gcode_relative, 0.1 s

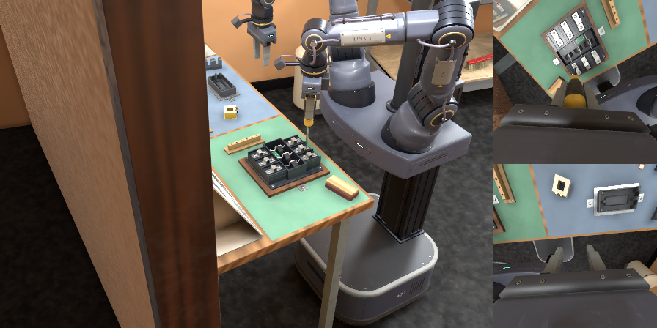R 340 -290 1028, 0 0 -100, 0 -100 0, 45. L 412 97 1075, 0 0 -100, -60 -80 0, 29. Base. Camera 1146 1092 1915, -36 -67 -64, -88 48 0

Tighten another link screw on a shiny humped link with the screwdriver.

T2 G91 G1 X-0.1 Y0.2 Z-1.6 A0.0 B0.0 C1.0 S0.3
